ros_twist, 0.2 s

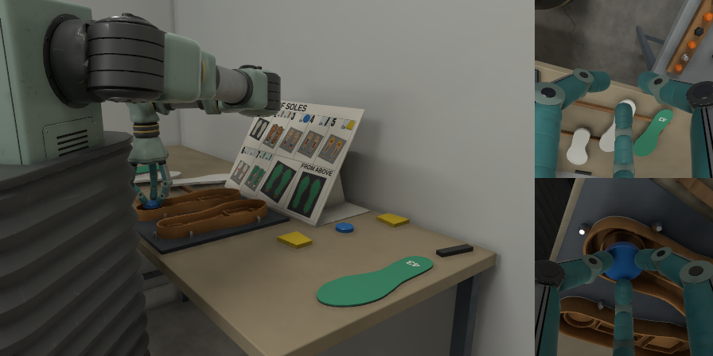R 423 -48 859, 0 -1 -100, 72 -69 1, 25, tips 0 -20 146, 19 10 147, -18 10 147. L 440 300 1046, 0 0 -100, -7 100 0, 29, tips 0 23 146, 20 -11 147, -19 -11 147. Base. Camera -524 -519 1176, 95 19 -26, 19 -98 -1

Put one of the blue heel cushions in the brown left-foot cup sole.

right_twist: {linear: {x: 0.000, y: 0.001, z: 0.003}, angular: {x: 0.00, y: 0.01, z: 0.00}}
right_gripper: {position: 0.010}
right_thumb: {thumb_x: 0.000, thumb_y: 0.000, thumb_z: 0.000}
right_index: {index_x: 0.000, index_y: 0.000, index_z: 0.000}
right_middle: {middle_x: 0.000, middle_y: 0.000, middle_z: 0.000}
left_twist: {linear: {x: 0.000, y: 0.000, z: 0.000}, angular: {x: 0.00, y: 0.00, z: 0.00}}
left_gripper: {position: 0.030}
left_thumb: {thumb_x: 0.000, thumb_y: 0.000, thumb_z: 0.000}
left_index: {index_x: 0.000, index_y: 0.000, index_z: 0.000}
left_middle: {middle_x: 0.000, middle_y: 0.000, middle_z: 0.000}
cmd_vel: {linear: {x: 0.000, y: 0.000}, angular: {z: 0.00}}
